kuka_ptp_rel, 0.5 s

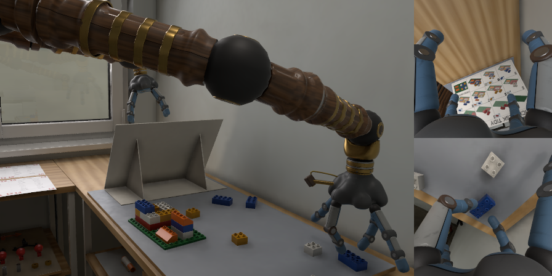R joints 48 76 -101 59 84 -74 23, 799 -485 61, -1 0 -100, 99 -17 -1, 40, tips 0 -29 179, 144 0 160, 0 30 178, -146 0 157. L joints -6 81 84 79 -70 -104 132, 725 554 254, 10 -23 -97, 92 38 1, 195, tips 0 110 179, 110 0 179, 0 -110 179, -110 0 179. Torso joints 363. Base. Camera 34 -1056 469, 52 84 -18, 85 -52 2

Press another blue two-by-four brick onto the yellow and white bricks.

R: PTP_REL {A1 -0.07, A2 0.00, A3 0.09, A4 0.01, A5 -0.05, A6 -0.09, A7 0.07}
R: GRIP(39.9)
